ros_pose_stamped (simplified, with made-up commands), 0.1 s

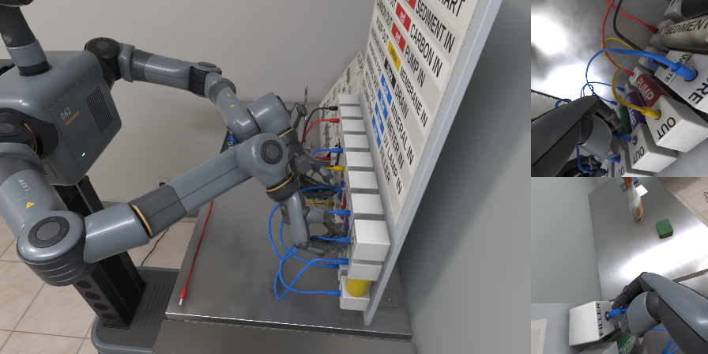R 747 -263 275, 87 15 -48, -24 -72 -65, 1, tips 13 40 122, 25 60 126, 6 55 124, -12 46 119. L 739 -116 274, 86 -49 -17, 23 8 97, 3, tips 13 -38 123, 24 -58 126, 6 -56 125, -13 -49 121. Base. Camera 663 -668 791, -10 74 -67, 99 10 -3
right_pose: {position: {x: 0.7469, y: -0.2631, z: 0.2755}, orientation: {x: -0.811, y: 0.283, z: -0.449, w: 0.247}}
right_gripper: {position: 0.0008}
right_thumb: {thumb_x: 0.0132, thumb_y: 0.0401, thumb_z: 0.1225}
right_index: {index_x: 0.0246, index_y: 0.0600, index_z: 0.1258}
right_middle: {middle_x: 0.0056, middle_y: 0.0547, middle_z: 0.1244}
right_ring: {ring_x: -0.0125, ring_y: 0.0456, ring_z: 0.1188}
left_pose: {position: {x: 0.7394, y: -0.1165, z: 0.2739}, orientation: {x: 0.622, y: 0.443, z: 0.273, w: 0.585}}
left_gripper: {position: 0.0027}
left_thumb: {thumb_x: 0.0133, thumb_y: -0.0382, thumb_z: 0.1230}
left_index: {index_x: 0.0245, index_y: -0.0585, index_z: 0.1259}
left_middle: {middle_x: 0.0056, middle_y: -0.0563, middle_z: 0.1253}
left_ring: {ring_x: -0.0127, ring_y: -0.0490, ring_z: 0.1213}
base: {forward: 0.0000, left: 0.0000, turn_left: 0.000}

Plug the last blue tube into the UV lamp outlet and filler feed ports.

right_pose: {position: {x: 0.7495, y: -0.2618, z: 0.2745}, orientation: {x: -0.811, y: 0.282, z: -0.448, w: 0.248}}
right_gripper: {position: 0.0000}
right_thumb: {thumb_x: 0.0205, thumb_y: 0.0691, thumb_z: 0.1085}
right_index: {index_x: 0.0227, index_y: 0.0373, index_z: 0.1160}
right_middle: {middle_x: 0.0056, middle_y: 0.0470, middle_z: 0.1202}
right_ring: {ring_x: -0.0126, ring_y: 0.0459, ring_z: 0.1190}
left_pose: {position: {x: 0.7442, y: -0.1158, z: 0.2737}, orientation: {x: 0.622, y: 0.444, z: 0.273, w: 0.585}}
left_gripper: {position: 0.0000}
left_thumb: {thumb_x: 0.0198, thumb_y: -0.0636, thumb_z: 0.1120}
left_index: {index_x: 0.0225, index_y: -0.0385, index_z: 0.1178}
left_middle: {middle_x: 0.0056, middle_y: -0.0474, middle_z: 0.1212}
left_ring: {ring_x: -0.0128, ring_y: -0.0487, ring_z: 0.1212}
base: {forward: 0.0002, left: 0.0000, turn_left: 0.000}
